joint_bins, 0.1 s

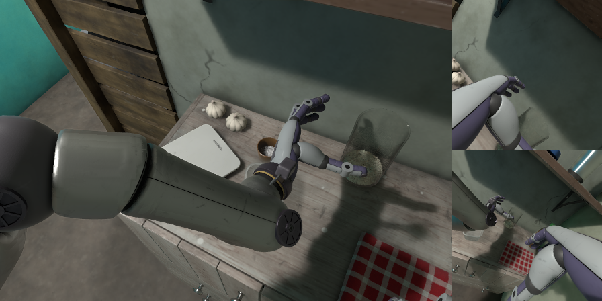R joints -40 23 96 -37 43 35, 508 0 313, 0 0 -100, 93 38 0, 106, tips 16 -12 136, 28 115 137, 5 116 138, -18 116 134. L joints -6 44 96 38 -56 44, 726 277 197, 95 -25 -17, -25 -97 3, 106, tips 16 28 126, 30 -130 127, 6 -131 128, -19 -131 124. Camera 421 58 646, 20 54 -82, 89 -45 -8

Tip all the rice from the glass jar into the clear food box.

128 128 128 128 128 128 255 128 128 128 128 128 128 128 128 128 128 128 128 126 141 112 141 116 122 255 128 128 128 128 128 128 128 128 128 128 128 128
